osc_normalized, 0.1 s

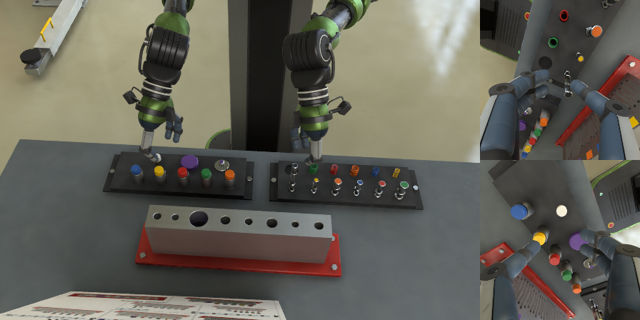R 436 -231 105, 0 0 -100, -91 41 0, 55, tips 0 -36 146, 12 35 147, -12 35 147. L 452 92 127, -4 -2 -100, 94 34 -5, 29, tips 0 23 146, 12 -23 147, -12 -22 146. Base. Camera 1093 -9 861, -64 -4 -77, -7 100 0

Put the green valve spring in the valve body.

[0.000, 0.000, 0.000, 0.000, 0.000, 0.000, 0.13, 0.000, 0.000, 0.000, 0.000, 0.000, 0.000, 0.000, 0.000, 0.000, -0.037, 0.048, -0.105, 0.001, 0.002, 0.013, 0.54, 0.000, 0.000, 0.000, 0.000, 0.000, 0.000, 0.000, 0.000, 0.000, 0.000, 0.000, 0.000]
